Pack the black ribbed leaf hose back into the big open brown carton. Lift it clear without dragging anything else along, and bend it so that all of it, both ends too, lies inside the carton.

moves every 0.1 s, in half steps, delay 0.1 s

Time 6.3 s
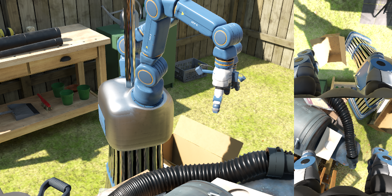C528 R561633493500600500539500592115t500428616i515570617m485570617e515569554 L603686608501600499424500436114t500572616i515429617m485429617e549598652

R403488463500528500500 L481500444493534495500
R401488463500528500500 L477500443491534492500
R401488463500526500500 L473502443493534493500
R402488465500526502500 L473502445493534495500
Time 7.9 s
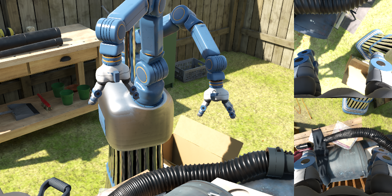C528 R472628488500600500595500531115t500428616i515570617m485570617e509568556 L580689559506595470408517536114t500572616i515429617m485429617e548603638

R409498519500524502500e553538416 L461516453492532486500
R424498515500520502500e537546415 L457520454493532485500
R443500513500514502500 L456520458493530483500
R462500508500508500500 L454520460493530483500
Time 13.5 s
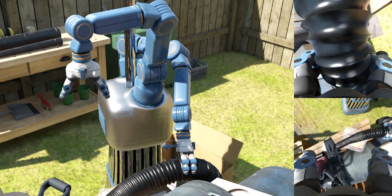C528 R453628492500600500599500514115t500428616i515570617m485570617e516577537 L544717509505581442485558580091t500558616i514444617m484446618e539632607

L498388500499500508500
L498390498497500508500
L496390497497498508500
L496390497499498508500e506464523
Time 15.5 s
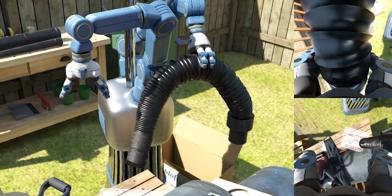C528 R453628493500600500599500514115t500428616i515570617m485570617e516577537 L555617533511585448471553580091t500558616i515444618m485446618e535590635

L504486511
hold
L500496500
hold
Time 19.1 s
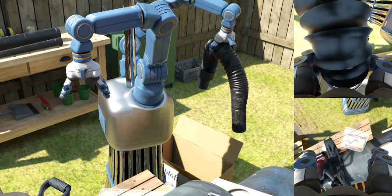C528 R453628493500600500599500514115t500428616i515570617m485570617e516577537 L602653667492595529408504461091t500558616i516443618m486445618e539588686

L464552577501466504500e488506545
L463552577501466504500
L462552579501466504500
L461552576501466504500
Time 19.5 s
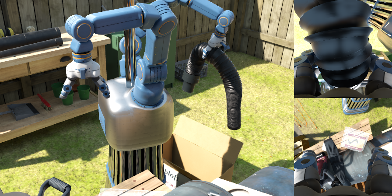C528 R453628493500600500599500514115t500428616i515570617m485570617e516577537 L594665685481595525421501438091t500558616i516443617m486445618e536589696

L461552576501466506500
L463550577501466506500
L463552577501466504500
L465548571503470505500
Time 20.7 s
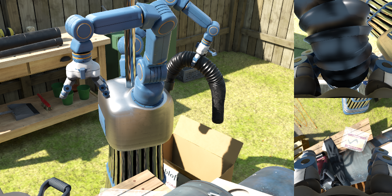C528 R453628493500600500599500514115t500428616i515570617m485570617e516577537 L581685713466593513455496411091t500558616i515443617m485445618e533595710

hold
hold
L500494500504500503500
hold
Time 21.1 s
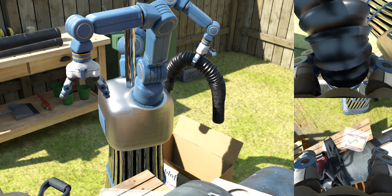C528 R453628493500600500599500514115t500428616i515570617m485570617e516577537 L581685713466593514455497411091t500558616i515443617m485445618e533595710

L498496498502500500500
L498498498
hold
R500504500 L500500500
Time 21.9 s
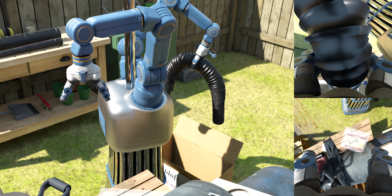C528 R453632493500600500599500514115t500428616i515570617m485570617e516581537 L581689713466593514455497411091t500558616i515443617m485445618e533600710

R500542500e500540500 L498538500e500540498
R500548500e500542500 L500546500e502544498
R498548500e500542500 L500546500e504544499
R500546500e500540500 L500542498e502542498
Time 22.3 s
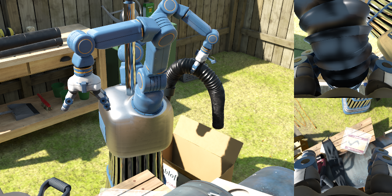C528 R453642493500600500599500514115t500428616i515570617m485570617e516591537 L581700713466593514455497411091t500558616i515443617m485445618e533609710

R500542500e500540500 L500538498e500538498
R498540500e500540500 L500536500e500538498
R498536500e498540500 L500534500e498538498
R500538500e500540500 L500534500e498538498
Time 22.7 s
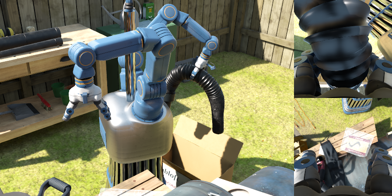C528 R453652493500600500599500514115t500428616i515570617m485570617e516600537 L581709713466593514455497411091t500558616i515443617m485445618e533618710

R500542500e500540500 L500538500e500538498
R500540498e498540500 L500538500e500538498
R498540498e498540500 L500538498e500540498
R498540500e500540500 L498536498e500538498
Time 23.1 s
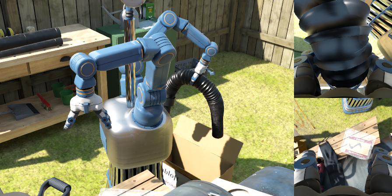C528 R453661493500600500599500514115t500428616i515570617m485570617e516609537 L581718713466593514455497411091t500558616i515443617m485445618e534627710

R500538500e500540500 L498534500e498536498
R500540500e500540500 L500536500e500538498
R498540500e500540500 L500536500e500540498
R498540500e500540500 L500538500e500540498
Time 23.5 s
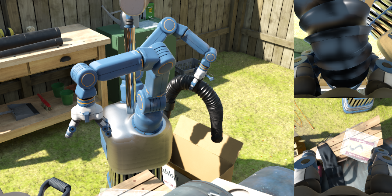C528 R453670493500600500599500514115t500428616i515570617m485570617e516618537 L581727713466593514455497411091t500558616i515443617m485445618e533636710

R500538500e500540500 L500536500e500538498
R500540500e500540500 L500536500e500538498
R500540498e500540500 L500536498e500538498
R498540500e500540500 L500536498e500538498
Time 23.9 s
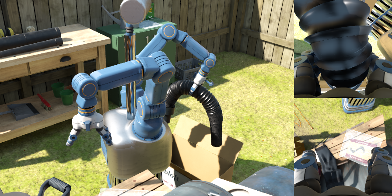C528 R453679493500600500599500514115t500428616i515570617m485570617e516627537 L581736713466593514455497411091t500558616i515443617m485445618e533645710

R498538500e500540500 L500534500m498516499e500538498
R500538500e500540500 L500536500e500538498
R500540500e500540500 L500538500e500538498
R500540500e498540500 L500538500e500538498
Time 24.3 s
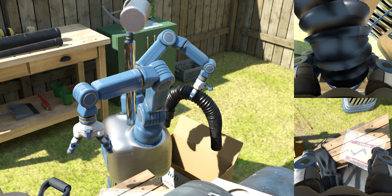C528 R453687493500600500599500514115t500428616i515570617m485570617e516635537 L581745713466593514455497411091t500558616i515443617m485445618e533654710

R498540500e498540500 L500536500e500538498
R498538500e498540500 L500534500e498538498
R500532498e498540500 L500528498e496536497
R500524498e498536500 L500520498e496530497
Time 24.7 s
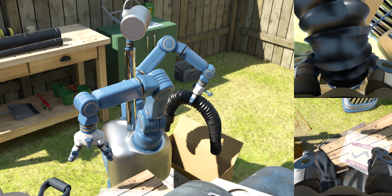C528 R453696493500600500599500514115t500428616i515570617m485570617e516644537 L581753713466593514455497411091t500558616i515443617m485445618e533663710

R498516500e500522500 L500512500e498518498
Re500508500 Le500506498
hold
hold
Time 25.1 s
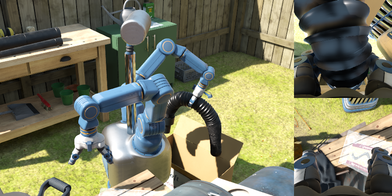C528 R453697493500600500599500514115t500428616i515570617m485570617e516647537 L581755713466593514455497411091t500558616i515443617m485445618e533665710

L500512500502502500500
L500528498500502498500
L502548498499504496500
L504568499499506494500
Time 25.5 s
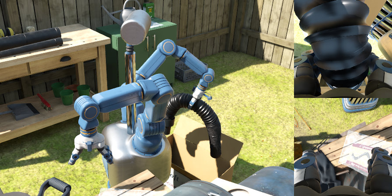C528 R453698493500600500599500514115t500428616i515570617m485570617e516647537 L581761713468594514453497412091t500558616i515443617m484445618e534668711

L505588497498510489500
L505600497496510487500
L505602497496510489500
L507602497496510489500
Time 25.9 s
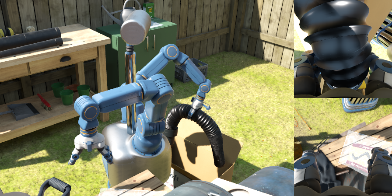C528 R453698493500600500599500514115t500428616i515570617m485570617e516647537 L582783712476596512447498415091t500558616i515443617m484445618e540677713

L506598499496510487500e519556518
L504592499494510485500e513554520
L502578500489510482500e504546523
L504564501485510481500
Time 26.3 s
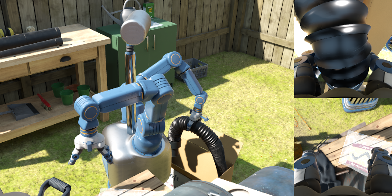C528 R453698493500600500599500514115t500428616i515570617m485570617e516648537 L583802712486599509441498419091t500558616i514443617m484446617e543687716

L502552502481510479500
L502542502478510476500
L500538502474508475500i500520500m501515499
L499538504473508477500
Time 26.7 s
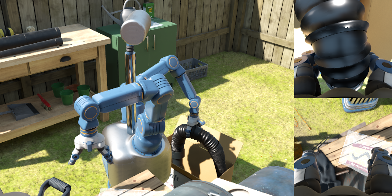C528 R453698493500600500599500514115t500428616i515570617m485570617e516647537 L584814712502600492435495425091t500558616i514443617m483446617e539696725

L501538506476508476500
L501538504476508476500
L501538504474510475500
L501538504474510475500
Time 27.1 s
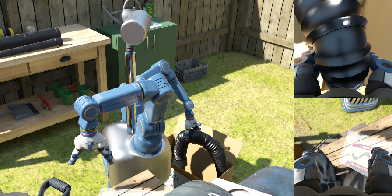C528 R453698493500600500599500514115t500428616i515570617m485570617e516647537 L584825714519593469428492431091t500558616i514443617m484446617e523716740

L501538506474508475500
L501538504476508476500
L499540506476508476500
L499542506478508476500
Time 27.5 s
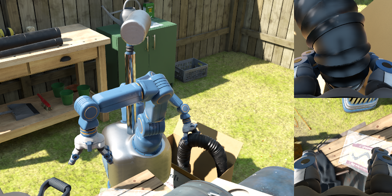C528 R453698493500600500599500514115t500428616i515570617m485570617e516647537 L584834715531581450422492437091t500558616i514443617m483446617e508740743

L496546510487506480500
L493552515496506485500
L492558523506504491500i501520500m503515500
L489566527515500494500e498544477
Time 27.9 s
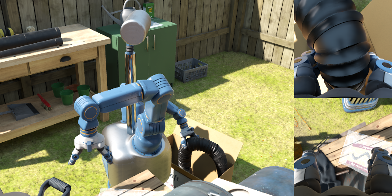C528 R453698493500600500599500514115t500428616i515570617m485570617e516647537 L583846718537575445419497441091t500558616i514443617m484446617e504756738

L489568529521498497500
L487568530522498500500
L486568532524500500500
L487568530522500500500
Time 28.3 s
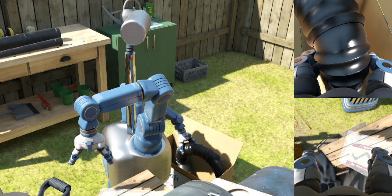C528 R453698493500600500599500514115t500428616i515570617m485570617e516647537 L580862725538583459419507441091t500558616i515443618m484446617e506763733

L489560529520498499500
R500500500 L490550523518498499500
L493536515512500500500
L494524509506500499500
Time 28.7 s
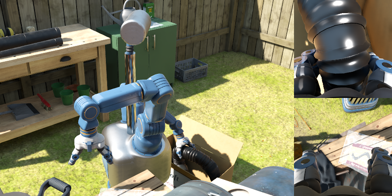C528 R453698492500600500599500514115t500428616i515570617m485570617e516647537 L578872730537588470420514442090t500558616i515443618m485446616e509768728

L499516506
hold
hold
hold
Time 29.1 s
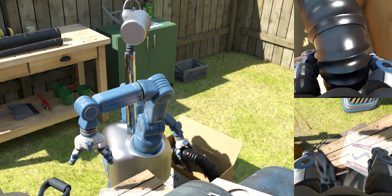C528 R453698493500600500599500514115t500428616i515570617m485570617e516647537 L578875731537588471420515442091t500558616i515443618m484446616e510769726

L494504497502500498500
L489510496506502501500
L481522495510506502500
L473534491513508504500
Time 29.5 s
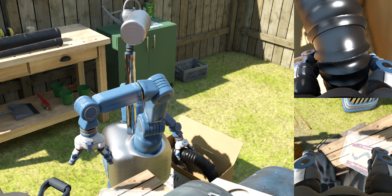C528 R453698493500600500599500514115t500428616i515570617m485570617e516647537 L575877731535590475418517445091t500558616i515443618m485445616e509769726

L464544488517510507500
L460548487521512508500
L458552487521512510500
L458554485520512512500
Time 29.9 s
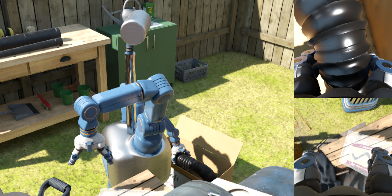C528 R453698493500600500599500514115t500428616i515570617m485570617e516647537 L567887728528595487413519454090t500557616i515443617m485446616e512770724

L456556482520512512500
L457558480520512512500e525526460
L462556483518512511500i501519500m500516501e522532453
L470550485517512509500e527532448
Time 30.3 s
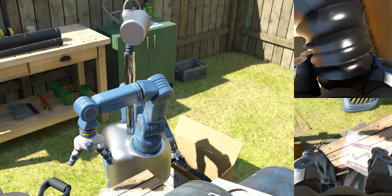C528 R452698492500600500599500514115t500428616i515570617m485570617e516647537 L558896726522598499410520462089t500556616i514442616m485446616e517771720

L480538488513510508500e522524455
L478528484506506513500e510520467
L475520480501502516500e502510486
Le497502504
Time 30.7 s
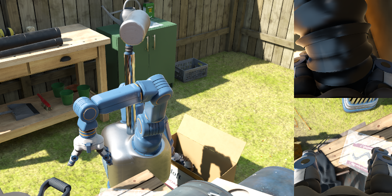C528 R452698492500600500599500514115t500428616i515570617m485570617e516647537 L558902727527596507409528470088t500554616i515441616m485445616e522777709

Le498494514
Le502484523
Li500519501e505482519
Le504488513
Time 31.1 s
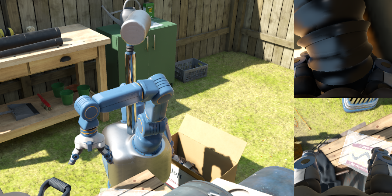C528 R453698493500600500599500514115t500428616i515570617m485570617e516647537 L555903725520598506407521469088t500555616i515442616m485446617e522777710

Le503492509
Le503496505
Le504496503
Le502498502
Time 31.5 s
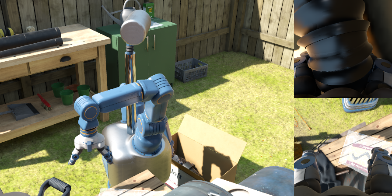C528 R453698493500600500599500514115t500428616i515570617m485570617e516647537 L554903724518598505407519469088t500555616i515442616m485446617e522776711

Le502498502
Le502498502
Le502498500
L500498500499500504500e502500500
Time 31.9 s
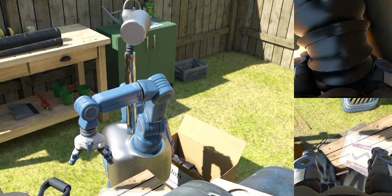C528 R453698493500600500599500514115t500428616i515570617m485570617e516647537 L554903724518598505407519469088t500555616i515442616m485446617e522776711

Le502500500
hold
hold
L500498500500502500500t500485500i500515502m499512501
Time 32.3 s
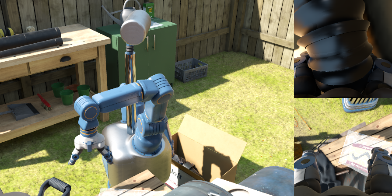C528 R453698493500600500599500514115t500428616i515570617m485570617e516647537 L554903724517598505407518468088t500555616i514442616m485446617e522776711

L502498502t500495501i500505501m500504501
L502496502t500501500i500499500m500499500
L504496503500500500500m500499500
L506496503t500501500i500498500m500498500
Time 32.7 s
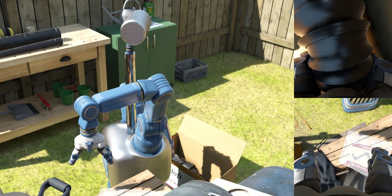C528 R453698493500600500599500514115t500428616i515570617m485570617e516647537 L555902725518598505407518469093t500558616i514440616m485444617e522776711

L504496503t500501500i500498500m500498500
L504492503t500504500i500495500m500493500
L504484501t500509500i501490500m500490500
L504472499t500515498i501489500m500485500
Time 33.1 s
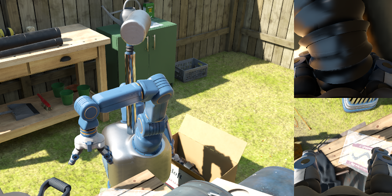C528 R453698493500600500599500514115t500428616i515570617m485570617e516647537 L556901725518598505407518469103t500563616i514435616m485438617e525773712

L502458502i501494501m500492501
L503440509t500507498m500496500
L503428509t500501499
L503418507t500497501
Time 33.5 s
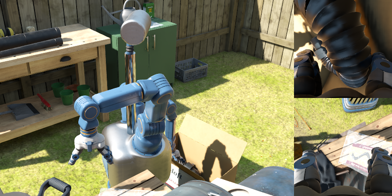C528 R453698493500600500599500514115t500428616i515570617m485570617e516647537 L557888726518598505407519469114t500574614i515428617m485430618e542759708

L503412505t500497502e556412495
L504408503t500499501i500501500m500497498e547410496
L502406502t500500501e536408500
L502404502e528406501
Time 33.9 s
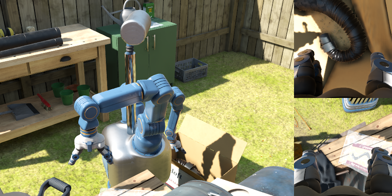C528 R453698493500600500599500514115t500428616i515570617m485570617e516647537 L557868727518598505407519469114t500572615i515430617m485432619e553739707

L504404503e520406503
L504406503e511404506
L503406505e505408507
L503406505e497408508
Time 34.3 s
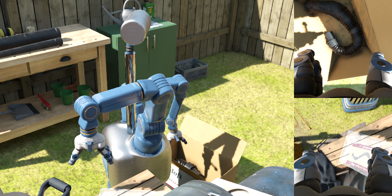C528 R453698493500600500599500514115t500428616i515570617m485570617e516647537 L558846728518598505407519469114t500572616i515430617m485432619e556718707

L504406503e491404505
L504404503e483404505
L503406505e472404511
L503416505e465414514
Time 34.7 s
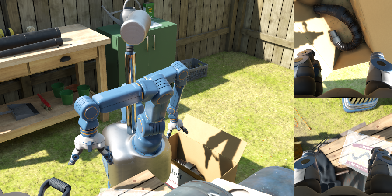C528 R453698493500600500599500514115t500428616i515570617m485570617e516647537 L559825729518598505407519469114t500572616i515430617m485432619e552696709

L504430503e465428512
L502450502e472448509
L502470502e481468507
L500486502
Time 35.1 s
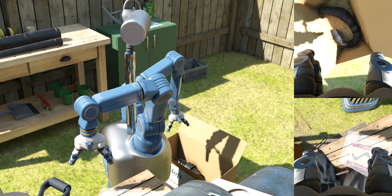C528 R453698493500600500599500514115t500428616i515570617m485570617e516647537 L559813730518598505407518469114t500572616i515430617m485432619e546684710

hold
hold
hold
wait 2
L502502500
